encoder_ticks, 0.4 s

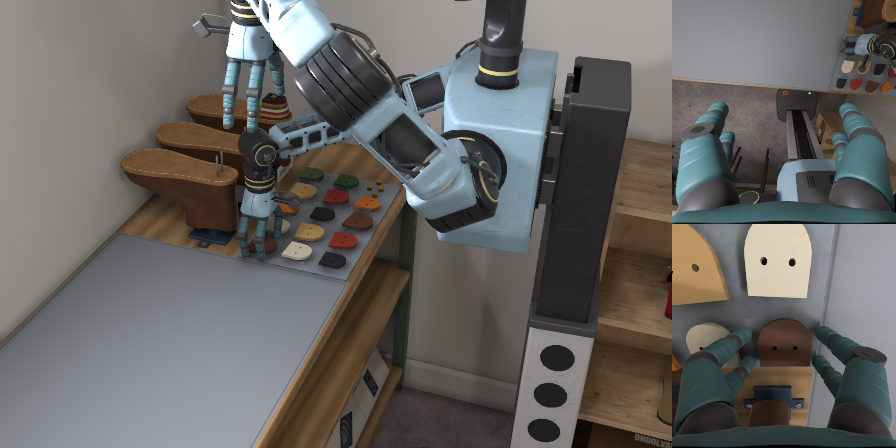R joints 50 30 -66 78 -124 84 137, 510 -163 18, 0 0 -100, 8 100 0, 66, tips 19 -41 131, 19 41 131, -19 41 131, -19 -41 131. L joints 149 33 -116 94 -42 99 -37, 404 139 484, 0 0 -100, 0 -100 0, 112, tips 19 66 131, 19 -66 131, -19 -66 131, -19 66 131. Torso joints 714. Base. Camera -43 1357 1088, 21 -82 -54, -97 -26 2
2616,2385,1299,2936,637,3009,3608,66,19,-41,131,19,41,131,-19,41,131,-19,-41,131,3747,2425,727,3115,1567,3170,1624,112,19,66,131,19,-66,131,-19,-66,131,-19,66,131,714,0,0,2048

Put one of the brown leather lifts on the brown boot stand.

2617,2385,1299,2937,638,3011,3609,54,19,-34,131,19,35,131,-19,35,131,-19,-34,131,3747,2425,727,3115,1567,3170,1624,112,19,66,131,19,-66,131,-19,-66,131,-19,66,131,714,0,0,2048
